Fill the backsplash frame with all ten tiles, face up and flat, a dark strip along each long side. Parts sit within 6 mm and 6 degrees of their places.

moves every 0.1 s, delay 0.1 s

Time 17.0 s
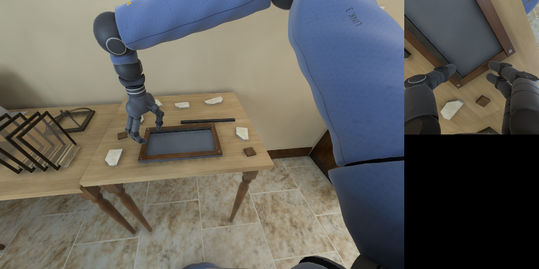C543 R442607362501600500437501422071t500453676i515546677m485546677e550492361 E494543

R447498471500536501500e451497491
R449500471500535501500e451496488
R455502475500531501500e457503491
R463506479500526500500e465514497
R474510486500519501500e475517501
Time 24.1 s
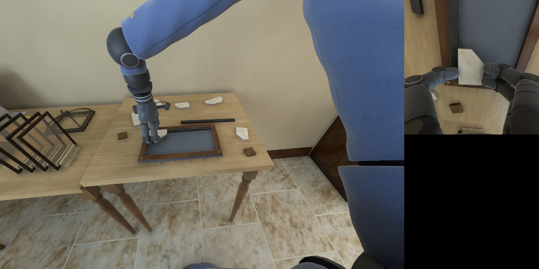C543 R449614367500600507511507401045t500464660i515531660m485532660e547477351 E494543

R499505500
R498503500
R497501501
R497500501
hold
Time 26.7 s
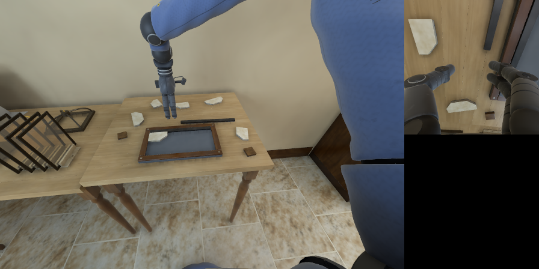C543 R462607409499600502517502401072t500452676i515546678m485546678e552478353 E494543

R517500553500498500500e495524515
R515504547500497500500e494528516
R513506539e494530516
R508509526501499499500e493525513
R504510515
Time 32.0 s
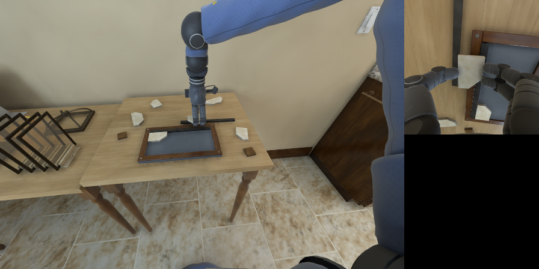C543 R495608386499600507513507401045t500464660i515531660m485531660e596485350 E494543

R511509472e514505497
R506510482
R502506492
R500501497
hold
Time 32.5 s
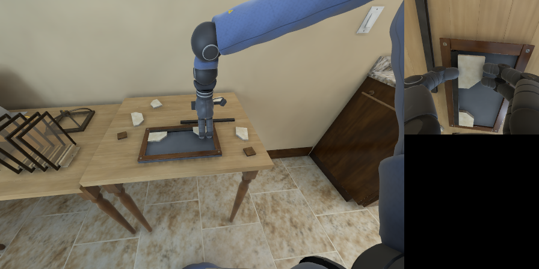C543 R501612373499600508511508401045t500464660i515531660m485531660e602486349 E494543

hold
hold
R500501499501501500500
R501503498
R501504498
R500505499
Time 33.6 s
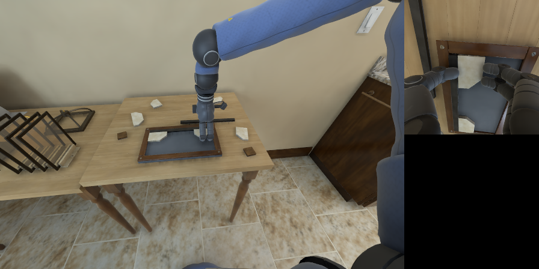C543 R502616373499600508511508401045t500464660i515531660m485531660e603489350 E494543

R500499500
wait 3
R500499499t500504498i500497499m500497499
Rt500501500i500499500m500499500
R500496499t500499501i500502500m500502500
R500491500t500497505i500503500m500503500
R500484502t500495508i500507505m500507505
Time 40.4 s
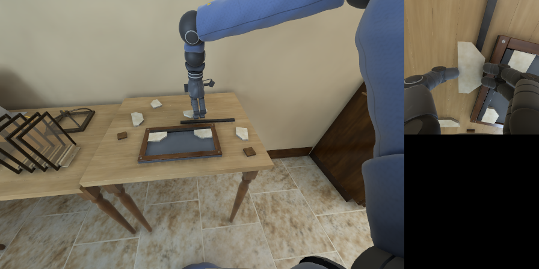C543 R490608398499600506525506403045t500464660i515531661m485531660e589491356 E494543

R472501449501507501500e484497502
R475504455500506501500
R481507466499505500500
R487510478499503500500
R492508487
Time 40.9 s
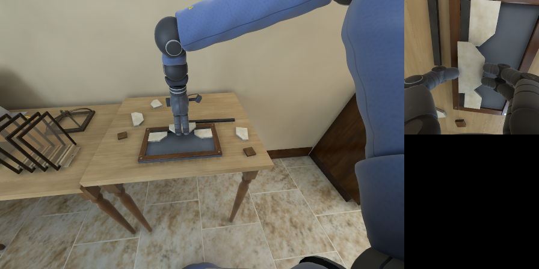C543 R477610373499600508512508401045t500464660i515531661m485531660e581490358 E494543

hold
R499499498500500500500
hold
hold
hold
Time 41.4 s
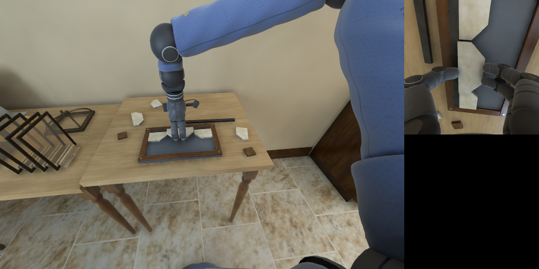C543 R475612370499600507511507401045t500464660i515531661m485531660e579492359 E494543

hold
R500500498
R500502497
R499504498500501500500
R499506499
R499505500
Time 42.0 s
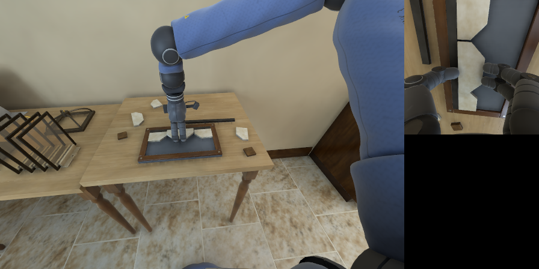C543 R475614370499600507510507401045t500464660i515531661m485531660e579493359 E494543

R499504500
R499501501501500500500
R499500501
R499499501
hold
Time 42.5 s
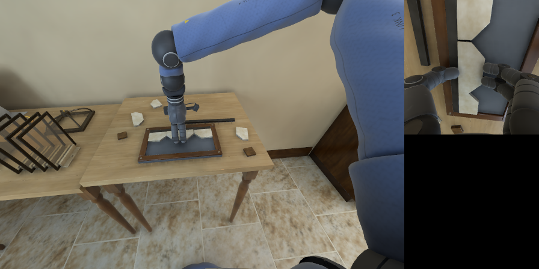C543 R475616371499600508510508401045t500464660i515531661m485531660e579494360 E494543

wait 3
Rt500504498i500497499m500497499
Rt500499500i500499500m500499500
R500496499t500499501i500502500m500502500
R499492499t500497505i500503500m500503500
R495485499500499500500t500495508i500509507m500508507e499491495
R490479500t500496507i500509509m500509509
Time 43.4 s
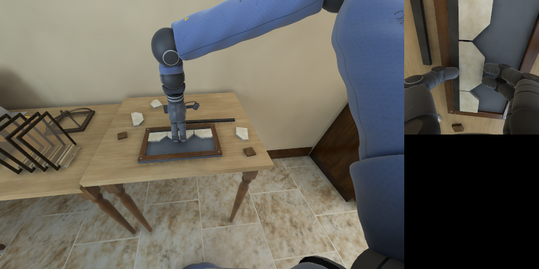C543 R475614371499600508510508401049t500462663i515533661m485533660e579493360 E494543

R477480500499497500500t500497503m500507508
R462485502499495500500t500497502
R447493503499493499500e451498504
R438498503498492499500t500499500e440501504
R433499503498492500500t500502498e438503502
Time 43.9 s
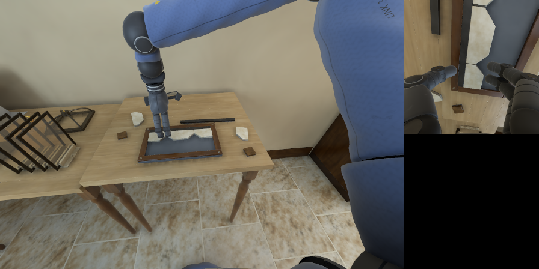C543 R455607372499600505519505402062t500456670i515541670m485541669e564489359 E494543

R434498503499491500500
R434498502499491500500t500500499
R435500502499492500500
R442504503499493500500
R451508502500493501500e452511491
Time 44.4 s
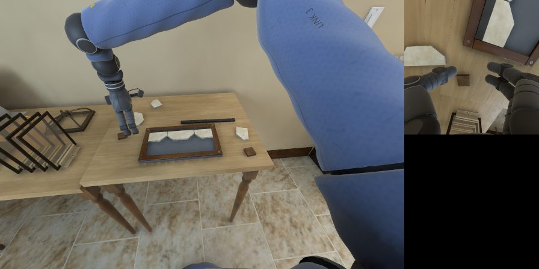C543 R420607374501600501535500406061t500458668i515541670m485541669e528491357 E494543

R466510501500495501500e466510493
R480509501
R492505501501499501500
R498502500
R501499499
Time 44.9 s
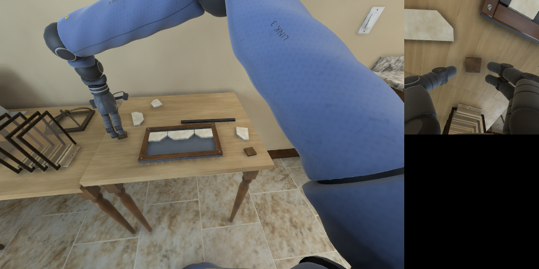C543 R406612375500600500541500409061t500457668i515541670m485541669e511495353 E494543

hold
hold
hold
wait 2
R501499500
hold
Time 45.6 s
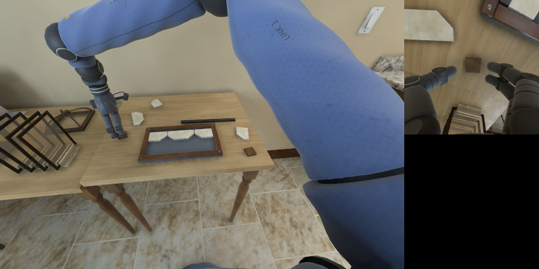C543 R406612375500600501541500409061t500457668i515541670m485541669e512495354 E494543

hold
hold
R501506498t500504495i500495492m500494492
R502513497500499500500t500505493
R502514497i500495493m500495493
R502511497t500502496i500495496m500496496
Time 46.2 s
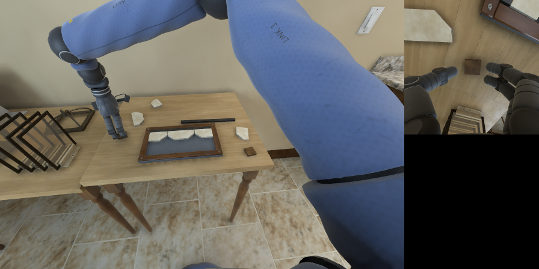C543 R407615374500600501541501409053t500461664i515537664m485536664e512497355 E494543

R501509497i500495498m500496498
R500507498t500501498m500496499
R500505499t500502499i500495500m500495500
R500503499t500503499i500495500m500495500
R500502499t500504500i500495500m500495500
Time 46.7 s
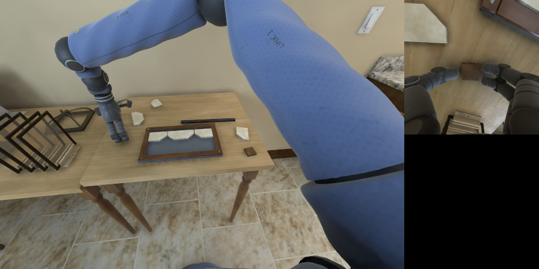C543 R407620374500600500542500409045t500464659i515531660m485531660e512500356 E494543

Rt500504500i500495500m500495500
Ri500495500m500495500
Rt500506500i500495500m500495500
Rt500501500i500499500m500499500
Rt500503499i500499499m500499499
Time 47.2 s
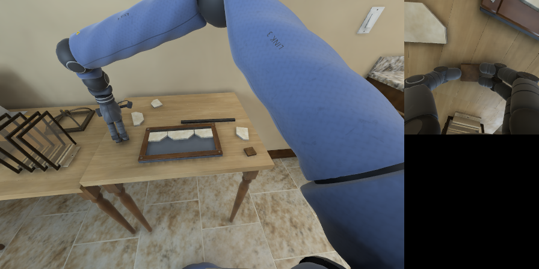C543 R407621374500600500542500409034t500468659i515524661m485524661e512500357 E494543

R499499499t500503498i500498498m500498498
R499498499t500505498i500496498m500496498
R500498499i500496499
Rm500497500
R500499499t500504499
Rt500505498m500497499
Rt500506498i500495499m500496499
hold
R501498499t500507497m500495498
R503490498500499500500
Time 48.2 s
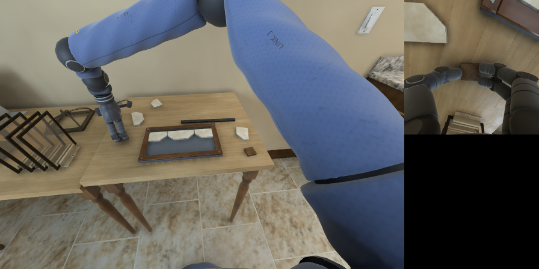C543 R407620374500600500542500409031t500469659i515523660m485523660e512500356 E494543

R507480497500498500500t500508497i500494498m500494498
R518475495501495500500
R529477493501493501500
R541481491502491501500e543479502
R549486489502488501500e549479501
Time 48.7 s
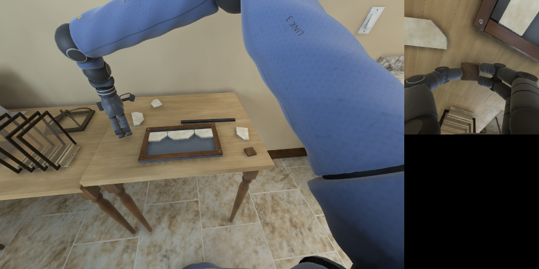C543 R415611372499600501548502412031t500470659i515523661m485523660e522493356 E494543

R551492487502487501500e553485503
R552498487502488501500e553491503
R551500487501488501500e554493501
R551500488501487501500
R545502489501489501500
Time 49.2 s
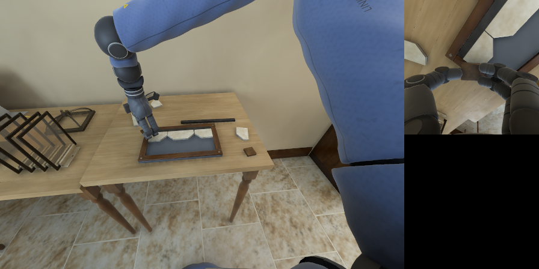C543 R443608366495600506567507426031t500470659i515523661m485523661e551484356 E494543

R537506490501491501500
R525510493501493500500
R515510496500496500500
R506506497
R501501499
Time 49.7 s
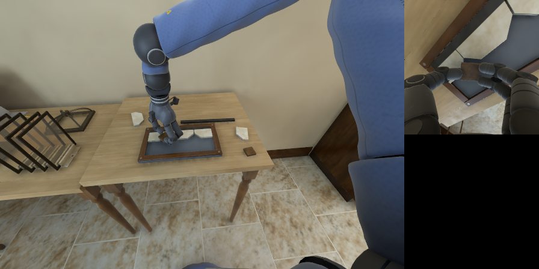C543 R461612362492599507577511438031t500470659i515523661m485523661e570485356 E494543

R499499499500500499500
hold
hold
hold
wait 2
R498499499
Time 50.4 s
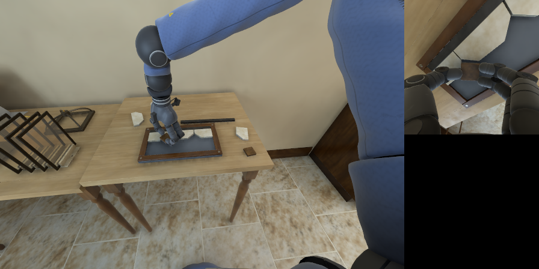C543 R462613362493599507578510438031t500470659i515523661m485523661e570485357 E494543

hold
hold
hold
R499501500
R499503500
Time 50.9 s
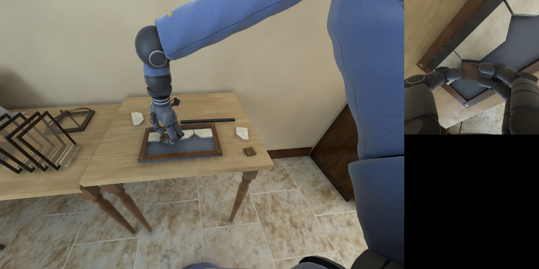C543 R461613362493599507578510438031t500470659i515523661m485523661e569485357 E494543

R499505500e499502502
R499505500
R499504499
R500504500
R500502501
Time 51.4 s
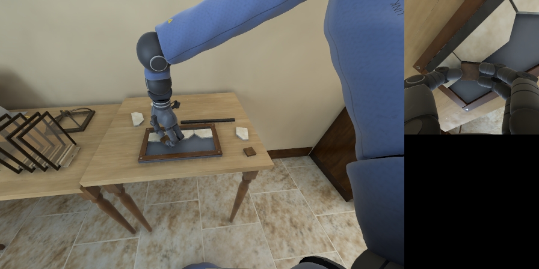C543 R461616362493600507578510438031t500470659i515523661m485523661e568487357 E494543

R500501501
hold
hold
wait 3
Rt500504498i500497499m500497499
Rt500500499i500499500m500499500
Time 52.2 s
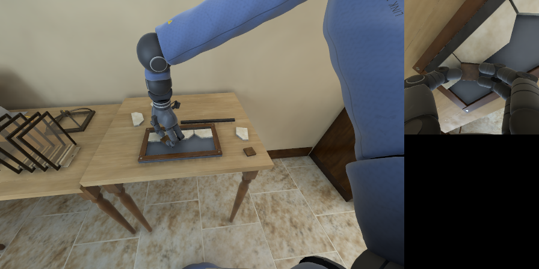C543 R461616363493600507578510438031t500469659i515523660m485523660e568487358 E494543

R499498500t500498500i500502500m500502500
R500493499t500497500i500503500m500503500
R503485498t500495500i500505500m500505500
R508479497500502500500t500492502i500512502m500512502
R518480495500505500500t500491508i500512507m500513507
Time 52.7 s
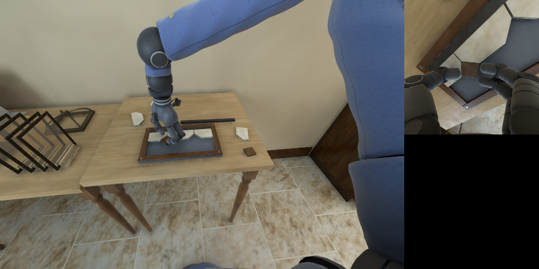C543 R463612363493599507577510437038t500466659i515527660m485526661e570485356 E494543

R531485493499507499500m500510507e531492490
R545491492498509499500t500497506i500507507m500507507e541495489
R553496490498511499500t500498503i500504504e549501489
R556499489498512498500t500500501m500502502e551504488
R557500489498513498500e551505485
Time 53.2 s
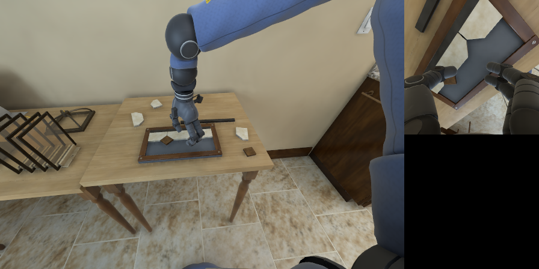C543 R485607359494600506566508425060t500457668i515540669m485540670e589482351 E494543

R557499489498513498500e552505482
R557499489498512498500t500502499e553507480
R557499489498512498500t500499500e553509478
R557500489498512498500t500499500e552511475
R556500489498512498500e552512472
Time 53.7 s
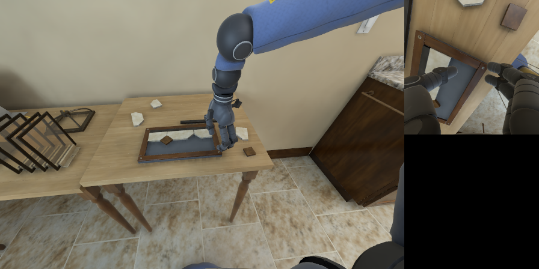C543 R517607353497600504546505411060t500458668i515541670m485540670e619485339 E494543

R555500489498513498500e550515471
R549503490498511498500e545517474
R541508492498509498500e536517479
R528510495498506498500e525515487
R517510496499504499500e515513493
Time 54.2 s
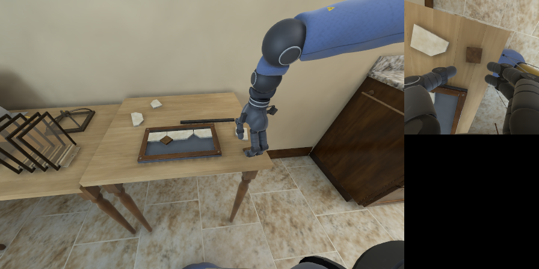C543 R544610349499600501527501404061t500457668i515541670m485540670e645493324 E494543

R507506498
R502501499
R500499499500500499500
hold
hold
